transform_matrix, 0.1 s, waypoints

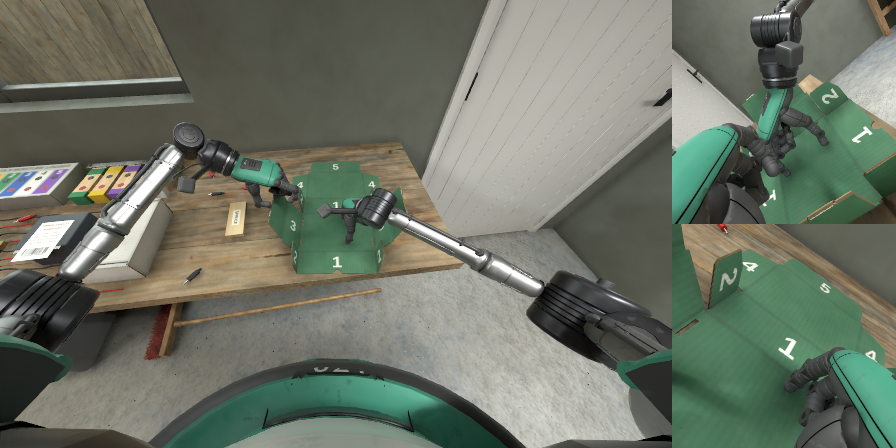R 482 -22 16, -2 13 -99, 99 14 0, 51, tips 17 3 124, 15 93 126, 6 44 74, -10 40 66, -21 39 60. L 467 142 126, 0 -25 -97, -2 97 -25, 28, tips 16 -17 107, 16 -76 108, 6 -44 74, -10 -40 66, -22 -39 60. Base. Head 1 50. Camera 92 1 533, 62 1 -79, 2 -100 0
right matrix: -0.135 0.991 -0.019 0.482 0.982 0.136 0.130 -0.022 0.132 -0.001 -0.991 0.016; gripper: 0.051; thumb: 0.017 0.003 0.124; index: 0.015 0.093 0.126; middle: 0.006 0.044 0.074; ring: -0.010 0.040 0.066; little: -0.021 0.039 0.060
left matrix: -1.000 -0.016 0.002 0.467 -0.016 0.967 -0.254 0.142 0.002 -0.254 -0.967 0.126; gripper: 0.028; thumb: 0.016 -0.017 0.107; index: 0.016 -0.076 0.108; middle: 0.006 -0.044 0.074; ring: -0.010 -0.040 0.066; little: -0.022 -0.039 0.060
base: 0.000 0.000 0.000
head: 0.016 0.866

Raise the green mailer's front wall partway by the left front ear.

right matrix: -0.127 0.991 -0.046 0.481 0.983 0.132 0.126 -0.018 0.131 -0.029 -0.991 0.026; gripper: 0.045; thumb: 0.020 0.007 0.124; index: 0.015 0.091 0.127; middle: 0.006 0.044 0.073
left matrix: -0.999 -0.016 0.037 0.467 -0.024 0.979 -0.203 0.142 -0.033 -0.203 -0.979 0.149; gripper: 0.019; thumb: 0.016 -0.024 0.105; index: 0.017 -0.070 0.105; ring: -0.010 -0.040 0.065; little: -0.021 -0.039 0.059
base: 0.000 0.000 -0.001
head: 0.029 0.852
